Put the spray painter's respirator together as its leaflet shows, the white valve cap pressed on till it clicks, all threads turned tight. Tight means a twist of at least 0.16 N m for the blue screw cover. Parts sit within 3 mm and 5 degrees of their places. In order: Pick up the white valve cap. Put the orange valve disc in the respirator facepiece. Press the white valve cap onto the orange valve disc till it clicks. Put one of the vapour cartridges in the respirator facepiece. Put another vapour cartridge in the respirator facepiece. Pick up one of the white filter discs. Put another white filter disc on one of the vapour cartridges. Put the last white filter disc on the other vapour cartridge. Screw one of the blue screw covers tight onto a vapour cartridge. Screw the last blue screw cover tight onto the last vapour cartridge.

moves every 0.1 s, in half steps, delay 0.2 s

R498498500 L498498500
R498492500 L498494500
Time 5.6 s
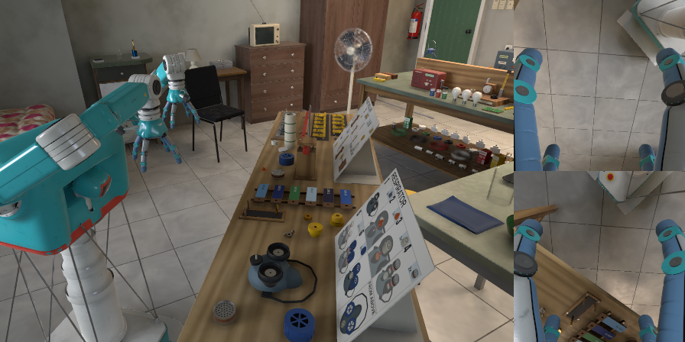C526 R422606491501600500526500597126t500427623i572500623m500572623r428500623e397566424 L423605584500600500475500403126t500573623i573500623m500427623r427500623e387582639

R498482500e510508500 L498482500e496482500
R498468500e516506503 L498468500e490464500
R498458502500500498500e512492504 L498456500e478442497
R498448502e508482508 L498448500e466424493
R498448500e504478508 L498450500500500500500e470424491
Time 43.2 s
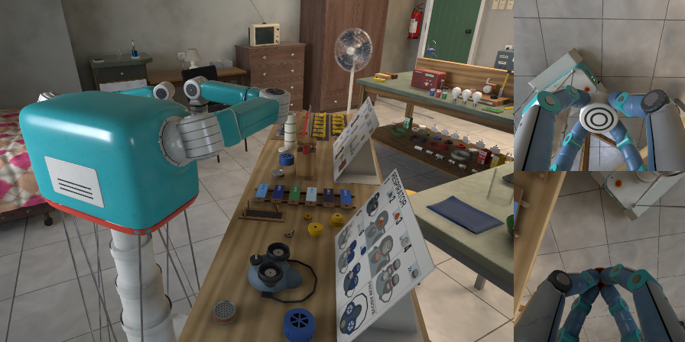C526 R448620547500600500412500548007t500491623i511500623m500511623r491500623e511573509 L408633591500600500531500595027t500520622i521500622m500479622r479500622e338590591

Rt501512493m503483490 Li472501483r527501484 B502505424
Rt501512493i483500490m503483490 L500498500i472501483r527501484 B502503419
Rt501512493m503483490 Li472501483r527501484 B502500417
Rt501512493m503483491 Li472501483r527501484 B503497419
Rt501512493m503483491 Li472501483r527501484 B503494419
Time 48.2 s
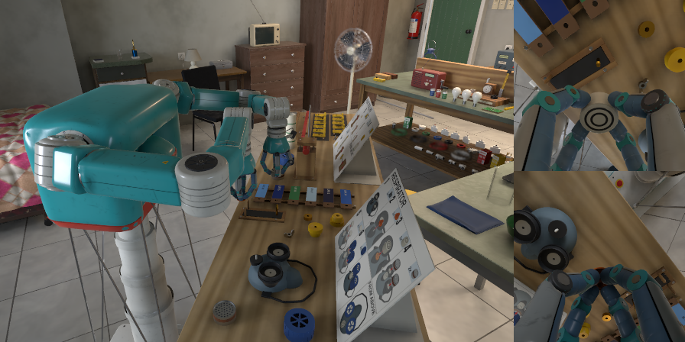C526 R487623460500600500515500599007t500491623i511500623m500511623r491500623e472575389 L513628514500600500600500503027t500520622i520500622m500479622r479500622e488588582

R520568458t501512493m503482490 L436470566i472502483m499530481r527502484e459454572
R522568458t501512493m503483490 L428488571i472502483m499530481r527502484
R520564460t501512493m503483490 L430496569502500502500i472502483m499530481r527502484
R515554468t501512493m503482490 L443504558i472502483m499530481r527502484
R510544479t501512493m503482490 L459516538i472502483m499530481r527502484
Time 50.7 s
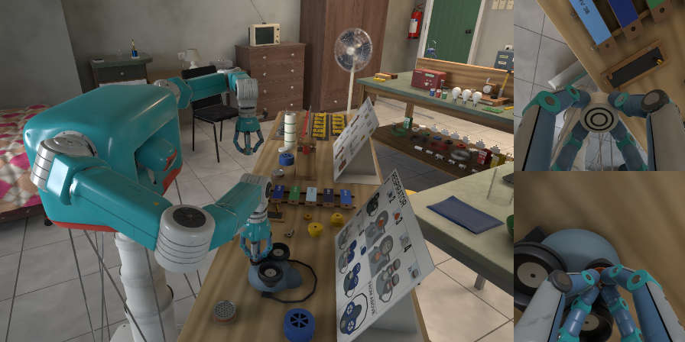C526 R496659441500600500515500599007t500491623i511500623m500511623r490500623e464594377 L490620538500600500600500503027t500520622i520500622m500479622r479500622e471573608

Rt500498500i502500500m500502500r498500500 Li472503483m498530481r527503484
Rt500497500i503500500m500503500r497500500 Li472503483m498530481r527503484
Rt500495500i504500500m500504500r496500500 Li472503483m498530481r527503484
Rt500492500i508500500m500509500r492500500 Li472503483m498530481r527503484
Ri506500500m500507500 Li472503483m498530481r527503484
Rm500503500 Li472503483m498530481r527503484
Ri501500500r498500500 Li472503483m498530481r527503484
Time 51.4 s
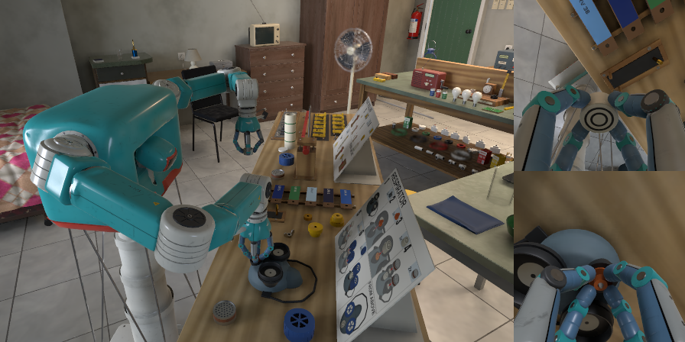C526 R496659441500600500515500599019t500484623i516500623m500517623r485500623e464594377 L490620538500600500600500503027t500520622i520500622m500479622r479500622e471573608

Li472503483m498530481r527503484
Li472503483m498530481r527503484
Li472503483m498530481r527503484
Li472503483m498530481r527503484
Li472503483m498530481r527503484
R498490500 L497500494i472503483m498530481r527503484
R498468500 L500504476500502500500i472503483m498530481r528503484
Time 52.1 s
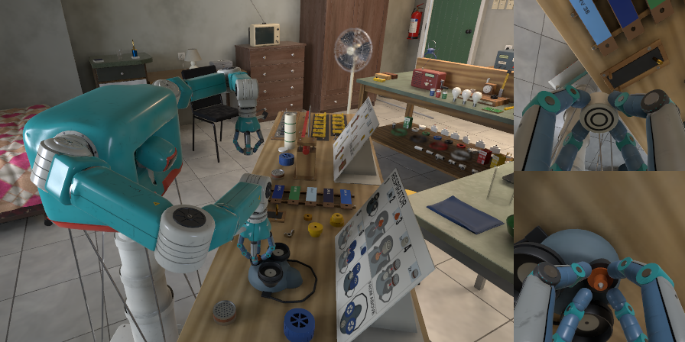C526 R496659441500600500515500599026t500480623i520500623m500520623r480500623e464594377 L490620538500600500600500503027t500520622i520500622m500479622r479500622e471573608

R500444500 L501510452500506500500i472503483m498530481r528503484
R500420498 L503516427500508500500i472503483m498530481r528503484
R498404498 L504520413500510498500i472503483m498530481r527503484
R498396498e505440493 L503524405498510498500i472503483m498530481r527503484
R495396494e503438494 L503524401498510500500i472503483m498530481r527503484
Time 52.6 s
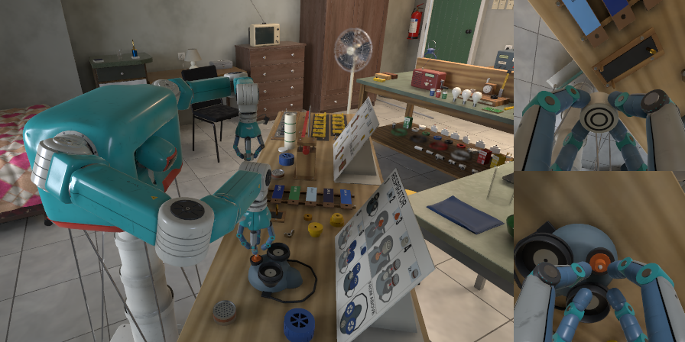C526 R496651441500600500515500599026t500480623i520500623m500520623r480500623e465588375 L490622531500600500600500500027t500520622i520500622m500479622r479500622e479577599

R490400481 L503524401500510500500i472503483m498530481r528503484
R482414462 L502524399500510498500i472503483m498530481r528503484
R472440434 L502522399498510498500i472503483m498530481r528503484
R464466415 L502524399498510500500t500480489i472503483m498530481r527503484
R459486405 L502524399500510500500i472503483m498530481r528503484
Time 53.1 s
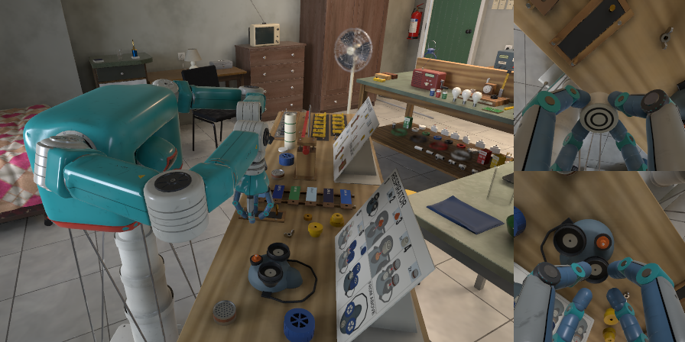C526 R494623438500600501515499599026t500480623i520500623m500520623r480500623e464573370 L492630504500600500600500491027t500520622i520500622m500479622r479500622e492585573

R459496403 L502524399500510498500i472503483m498530481r528503484
R459498405 L505522401498510498500i472503483m498530481r528503484
R459498407 L503524401498510500500i472503484m498530481r528503484
R459498405e404476443 L503524401498510500500i472503484m498530481r528503484
R459498403 L503524401500510498500i472503483m498530481r528503484
